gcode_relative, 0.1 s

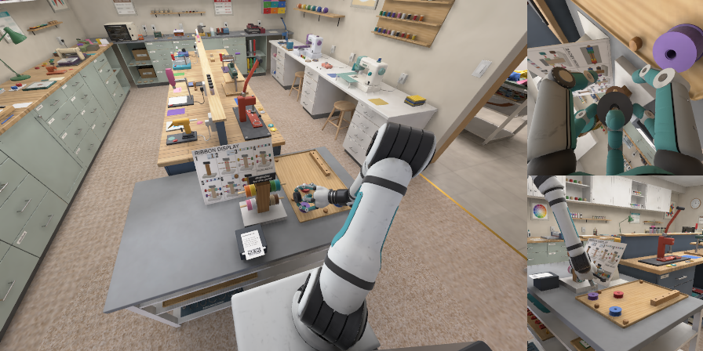R 516 -166 121, 60 63 -48, -76 63 -12, 57, tips 0 -53 147, 50 -17 147, 20 29 148, 13 -17 94, -35 -10 148. Base. Camera 19 162 844, 67 -20 -71, -28 -96 0

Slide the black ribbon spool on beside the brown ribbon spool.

G91 G1 X-0.9 Y1.4 Z-0.2 A0.2 B0.3 C0.4 S41.8
